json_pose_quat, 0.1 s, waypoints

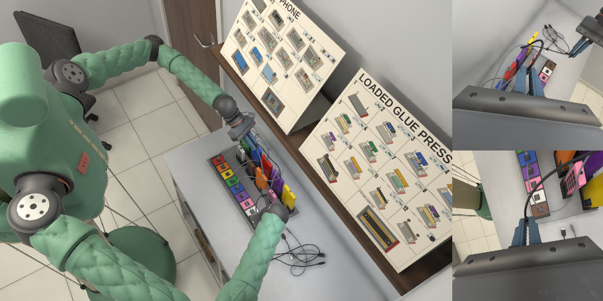R 716 -94 176, -24 38 -89, 93 36 -9, 7. L 734 158 306, 51 -48 -72, -69 -73 0, 8. Base. Camera 578 -699 1625, 2 54 -84, 100 -9 -3
{"right": {"position": [0.716, -0.094, 0.176], "rotation": [0.213, -0.557, -0.797, -0.092], "gripper": 0.007}, "left": {"position": [0.734, 0.158, 0.306], "rotation": [0.137, 0.861, -0.342, 0.350], "gripper": 0.008}, "base": [0.000, 0.000, 0.000]}

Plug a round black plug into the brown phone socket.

{"right": {"position": [0.708, -0.073, 0.096], "rotation": [0.306, -0.513, -0.779, -0.191], "gripper": 0.000}, "left": {"position": [0.727, 0.188, 0.226], "rotation": [0.162, 0.839, -0.389, 0.344], "gripper": 0.000}, "base": [0.000, 0.000, 0.001]}
